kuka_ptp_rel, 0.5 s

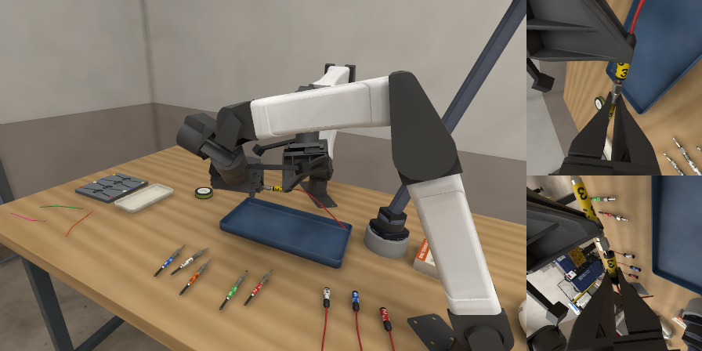R joints 51 -30 134 29 74 -89, 260 -49 157, 23 71 -67, -45 -53 -72, 11. L joints 37 29 75 55 43 25, 316 -67 152, -25 -73 -64, 25 59 -77, 8. Camera 446 488 426, -22 -89 -40, -98 21 5

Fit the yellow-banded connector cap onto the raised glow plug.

R: PTP_REL {A1 -0.32, A2 -0.14, A3 -0.06, A4 0.25, A5 -0.03, A6 -0.26}
R: GRIP(0.5)
L: PTP_REL {A1 0.11, A2 -0.34, A3 0.42, A4 -0.97, A5 0.06, A6 0.41}
L: GRIP(0.0)
